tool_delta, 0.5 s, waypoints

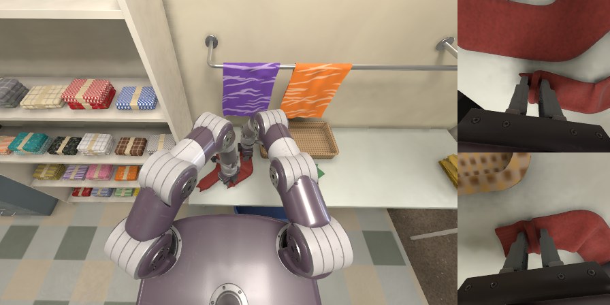R 91 862 522, 1 100 0, 6 0 -100, 24. L 1 862 377, 0 100 1, 76 -1 65, 22. Base. Head 0 57. Camera 876, 0 84 54, 100 0 0

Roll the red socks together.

R500503502499500500493 L500501502500500500493 B500500500
